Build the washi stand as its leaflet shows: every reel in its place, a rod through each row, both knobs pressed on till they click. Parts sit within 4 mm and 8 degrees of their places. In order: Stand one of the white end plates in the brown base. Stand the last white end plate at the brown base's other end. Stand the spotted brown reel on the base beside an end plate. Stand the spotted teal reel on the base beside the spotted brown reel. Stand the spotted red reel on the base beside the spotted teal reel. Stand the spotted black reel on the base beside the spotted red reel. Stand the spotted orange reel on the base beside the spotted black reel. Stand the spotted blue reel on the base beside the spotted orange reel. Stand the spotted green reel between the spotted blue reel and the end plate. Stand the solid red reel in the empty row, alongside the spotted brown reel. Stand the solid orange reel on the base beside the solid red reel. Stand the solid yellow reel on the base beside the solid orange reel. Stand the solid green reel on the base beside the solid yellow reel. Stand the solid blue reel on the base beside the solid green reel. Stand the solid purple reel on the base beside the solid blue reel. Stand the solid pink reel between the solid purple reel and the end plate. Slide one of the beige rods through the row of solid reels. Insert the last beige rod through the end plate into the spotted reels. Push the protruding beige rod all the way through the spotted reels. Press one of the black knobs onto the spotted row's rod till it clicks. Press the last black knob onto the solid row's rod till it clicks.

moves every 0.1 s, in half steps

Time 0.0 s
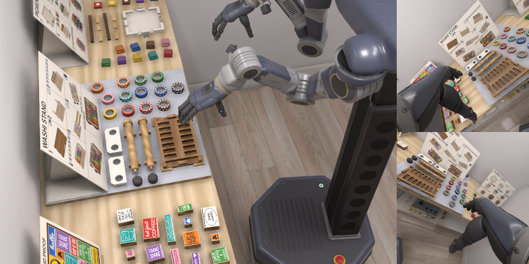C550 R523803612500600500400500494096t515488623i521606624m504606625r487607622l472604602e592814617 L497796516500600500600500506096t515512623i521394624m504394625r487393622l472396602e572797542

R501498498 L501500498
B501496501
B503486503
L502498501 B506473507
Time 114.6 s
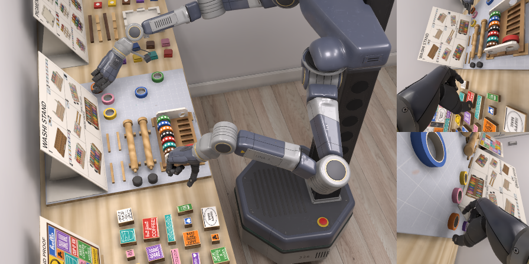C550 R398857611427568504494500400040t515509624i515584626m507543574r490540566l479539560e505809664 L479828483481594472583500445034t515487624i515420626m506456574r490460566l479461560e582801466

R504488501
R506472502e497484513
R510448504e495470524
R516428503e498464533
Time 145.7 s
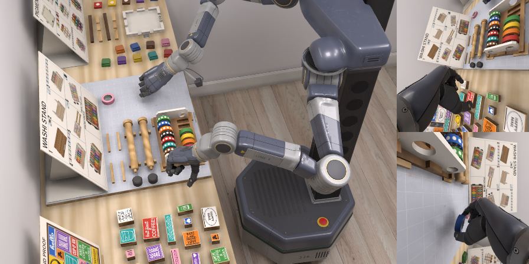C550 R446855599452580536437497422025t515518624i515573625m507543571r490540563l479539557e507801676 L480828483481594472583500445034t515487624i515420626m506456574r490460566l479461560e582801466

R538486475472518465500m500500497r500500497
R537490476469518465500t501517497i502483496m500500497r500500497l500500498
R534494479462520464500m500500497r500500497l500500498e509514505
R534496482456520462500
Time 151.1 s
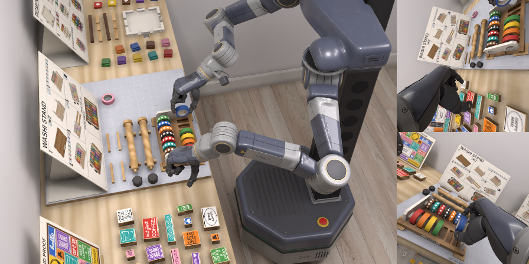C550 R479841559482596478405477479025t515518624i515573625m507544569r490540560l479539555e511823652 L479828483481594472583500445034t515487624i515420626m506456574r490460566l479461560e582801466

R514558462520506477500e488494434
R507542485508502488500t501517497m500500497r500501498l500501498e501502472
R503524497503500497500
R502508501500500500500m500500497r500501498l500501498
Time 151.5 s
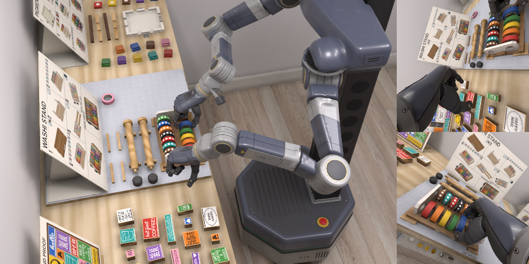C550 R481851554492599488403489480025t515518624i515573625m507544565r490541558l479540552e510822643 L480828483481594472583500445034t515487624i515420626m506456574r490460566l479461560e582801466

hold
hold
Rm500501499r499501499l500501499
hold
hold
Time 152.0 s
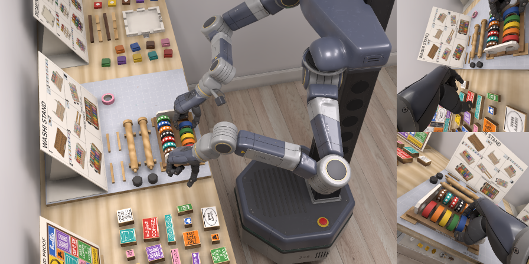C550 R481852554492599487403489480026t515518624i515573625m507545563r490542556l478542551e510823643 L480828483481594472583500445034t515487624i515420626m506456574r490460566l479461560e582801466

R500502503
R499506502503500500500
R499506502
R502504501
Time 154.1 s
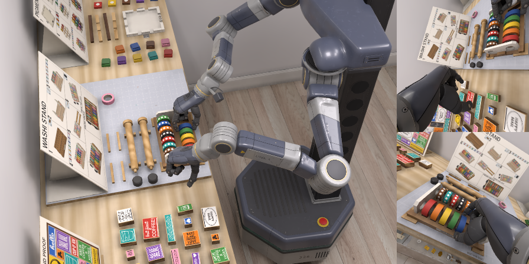C550 R481855554494597477403489479029t515516625i515574625m507545563r490541556l478542550e514827649 L479828483481594472583500445034t515487624i515420626m506456574r490460566l479461560e582801466

R500478506500502500500t500497500i500504500
R498464514497504500500t500493500i500509500m500499503r500499502l500499501e490488505
R489456552489514504500i500509500m500499507r500499506l500499503e505500536
R482452591483524507500m500498507r500499505l501498506e530518566
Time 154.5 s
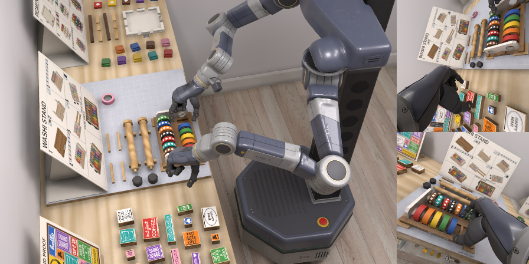C550 R479847562491596472402487488039t515509625i515583626m507544567r490540559l478541553e514827653 L479828483481594472583500445034t515487624i515420626m506456574r490460566l479461560e582801466

R476458617482526511500m500499507l501499504e556528585
R471466628483524514500m500500505r500501504e576530595
R471474631483520514500l500500502e592528596
R471476631482518511500r500501503e600520587
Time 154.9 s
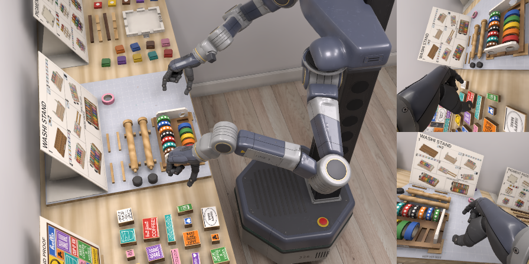C550 R472840589476589462403477507041t515508624i515584625m507543573r490541564l478540557e530833673 L480828483481594472583500445034t515487624i515420626m506456574r490460566l479461560e582801466

R469476630485518505500m500500501r500500502e592508574
R468478631487518499500t500501500l500500502e577494564
R465478631488518492500e557480560
R465476631488520487500r500500501e538470554
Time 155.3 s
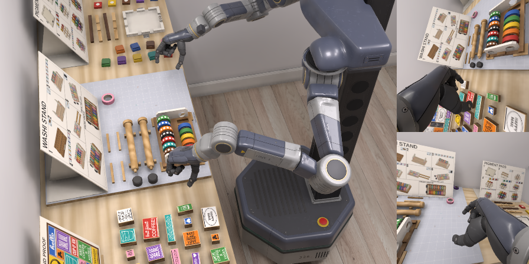C550 R464834618472586456405481523040t515509624i515584625m507543574r490541565l478540559e548832688 L480828483481594472583500445034t515487624i515420626m506456574r490460566l479461560e582801466

R465476631490520484500l501499501e523462549
R465478631490520481500e513460543
R468484623488522484500e512470532
R472490611486526488500e514482520
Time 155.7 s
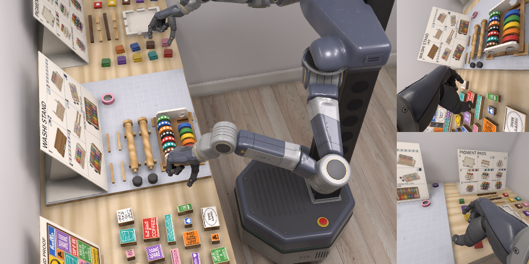C550 R456831645475585453408495540040t515509624i515584625m507543574r490541566l479539560e552825697 L479828483481594472583500445034t515487624i515420626m506456574r490460566l479461560e582801466

R482498582488522492500
R491504550493516496500
R496504523496510499500
hold
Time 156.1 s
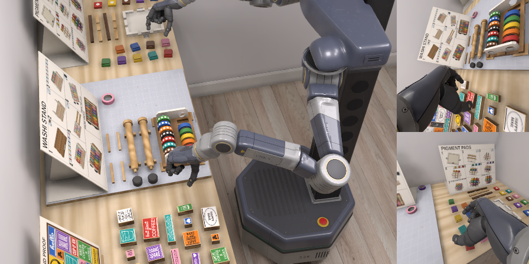C550 R454831655473583451413501549040t515509624i515584625m507543574r490541566l479539560e555824698 L480828484481594471583500445034t515487624i515420626m506456574r490460566l479461560e582801466

hold
hold
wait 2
B501500501
B507498510
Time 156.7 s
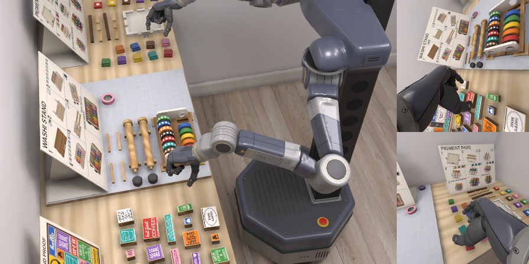C550 R454831655473583451413500549040t515509624i515584625m507543574r490541566l479539560e555825698 L480828483481594471583500445034t515487624i515420626m506456574r490460566l479461560e582801466

B519496527
B531494544
B540493555
B544492560
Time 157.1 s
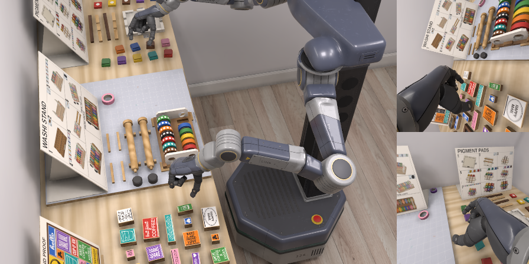C550 R435831638479583448408500538040t515509624i515584625m507543574r490541566l479539560e530825692 L481828471485594469589500455034t515487624i515420626m506456574r490460566l479461560e584801466

B542492558
B535493549
B524495534
B511498517
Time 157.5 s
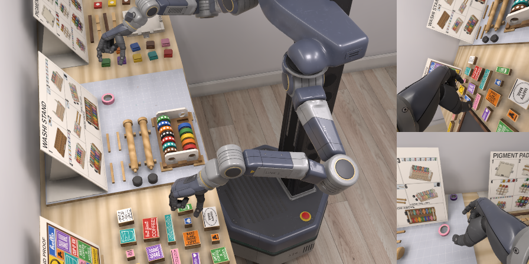C550 R413832613487583446403501524040t515509624i515584625m507543574r490541566l479539560e500825682 L484828455490594468595500469034t515487624i515420626m506456574r490460566l479461560e588801466

hold
hold
hold
hold
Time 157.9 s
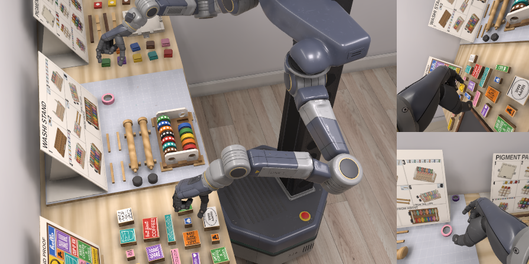C550 R414831612487583445403500523040t515509624i515584625m507543574r490541566l479539560e499825681 L486828455490594467595500470034t515487624i515420626m506456574r490460566l479461560e588801466

hold
hold
hold
hold
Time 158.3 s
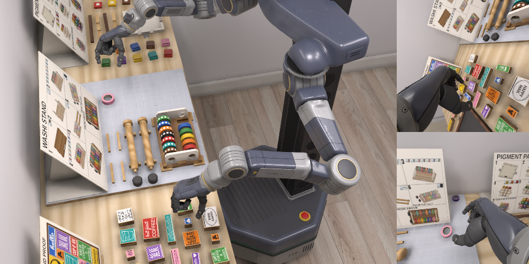C550 R413831612487583445403500523040t515509624i515584625m507543574r490541566l479539560e499825681 L485828454490594467595500470034t515487624i515420626m506456574r490460566l479461560e588801466

hold
R486506498
R468514494
R441526489
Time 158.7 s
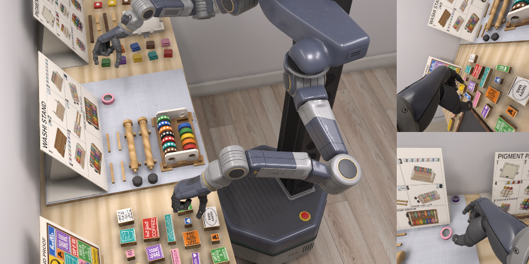C550 R410833611487583445403501523040t515509624i515584625m507543574r490541566l479539560e496824680 L485828454490594467595500470034t515487624i515420626m506456574r490460566l479461560e588801466

R415538485e447486475
R398548480e437480469
R389550478e432478457
R386550478e428474446
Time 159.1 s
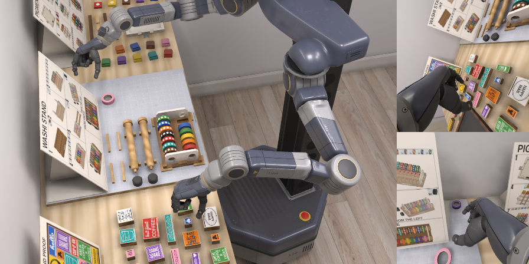C550 R388843607488583445403501523040t515509624i515584625m507543574r490541566l479539560e483820673 L485828454490594467595500470034t515487624i515420626m506456574r490460566l479461560e588801466

R388550480500500503500e427472437
R394548479e431470430
R408542478
R435530481
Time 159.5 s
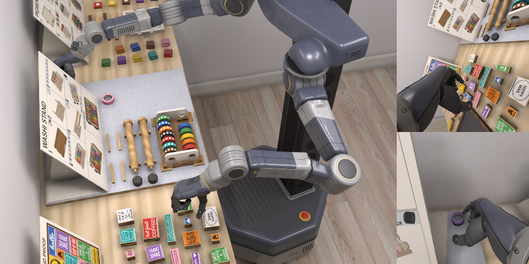C550 R365854602489583445402501522040t515509624i515584625m507543574r490541566l479539560e468814658 L485828454490594467595500470034t515487624i515420626m506456574r490460566l479461560e588801466

R463520484
R485508493
hold
R502498501
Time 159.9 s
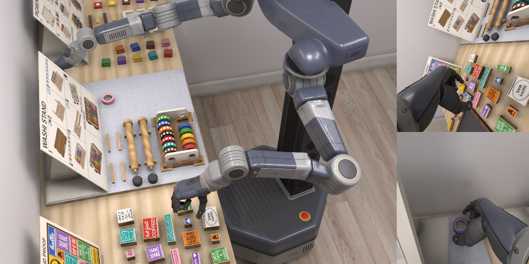C550 R359856600488583445403500523040t515509624i515584625m507543574r490541566l479539560e465812652 L485828454490594467595500470034t515487624i515420626m506456574r490460566l479461560e588801466

hold
hold
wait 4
R503496500
hold
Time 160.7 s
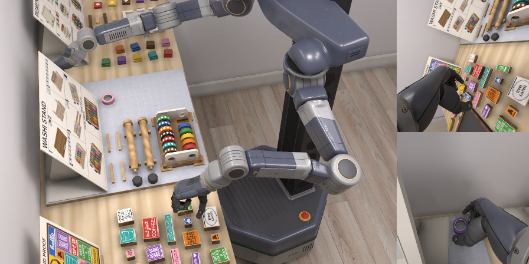C550 R359857600487583445403500523040t515509624i515584625m507543574r490541566l479539560e465812652 L485828454490594467595500470034t515487624i515420626m506456574r490460566l479461560e588801466

R502498501
hold
hold
R502508501t500503500i500496500
R502518501t500504500i500495500
